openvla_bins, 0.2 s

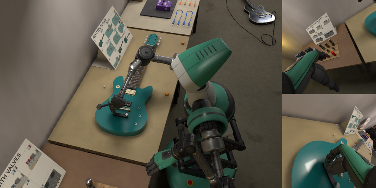R -166 100 1699, 1 67 74, -32 -70 64, 0, tips 16 40 122, 23 52 124, 5 57 125, -10 43 56, -22 42 51. L 92 320 1254, 3 68 74, 100 -7 3, 96, tips 15 12 123, 21 -106 124, 4 -106 125, -13 -107 122, -28 -104 102. Base. Camera 1400, -3 -68 -74

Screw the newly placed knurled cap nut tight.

128 128 128 128 131 132 0 124 126 129 128 128 128 128 128 129 128 128 129 128 128 128 128 128 128 128 128 128 255 128 128 128 128 128 128 128 128 128 128 128 128 128 128 128 128 128 128
